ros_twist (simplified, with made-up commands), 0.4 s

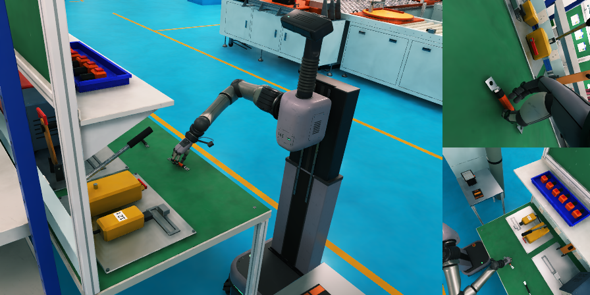R 385 -374 19, 9 -23 -97, 98 18 5, 22, tips 13 22 105, 20 56 106, 5 58 105, -8 34 55. Camera 1218 910 956, -56 -67 -49, -79 61 7

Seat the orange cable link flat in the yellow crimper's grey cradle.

twist: {linear: {x: 0.000, y: -0.001, z: 0.000}, angular: {x: 0.00, y: 0.00, z: 0.00}}
gripper: {position: 0.000}
thumb: {thumb_x: 0.000, thumb_y: 0.011, thumb_z: 0.000}
index: {index_x: 0.000, index_y: -0.015, index_z: 0.000}
middle: {middle_x: 0.000, middle_y: -0.019, middle_z: 0.000}
ring: {ring_x: 0.000, ring_y: 0.000, ring_z: 0.000}
